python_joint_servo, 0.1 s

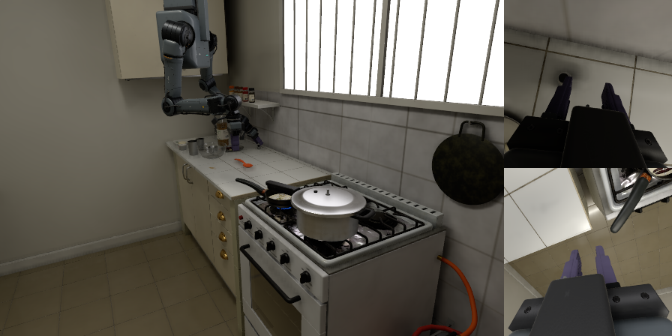R joints -16 -9 22 117 -17 -98 -32, 312 -330 241, 1 -1 -100, 42 -91 1, 26. L joints -24 39 -19 76 12 -26 69, 295 527 63, 48 36 -80, 60 -80 0, 50. Torso joints 785. Base. Camera 650 -1785 607, -17 94 -30, 99 16 -4
right.servo_j([-0.283, -0.160, 0.385, 2.041, -0.293, -1.717, -0.560])
right.gripper.move(0.026)
left.servo_j([-0.425, 0.687, -0.329, 1.335, 0.217, -0.462, 1.204])
left.gripper.move(0.050)
torso.move(0.785)
base.move(0.000, 0.000, 0.000)

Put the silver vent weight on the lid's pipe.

right.servo_j([-0.282, -0.159, 0.385, 2.041, -0.293, -1.717, -0.560])
left.servo_j([-0.447, 0.711, -0.334, 1.277, 0.215, -0.385, 1.244])
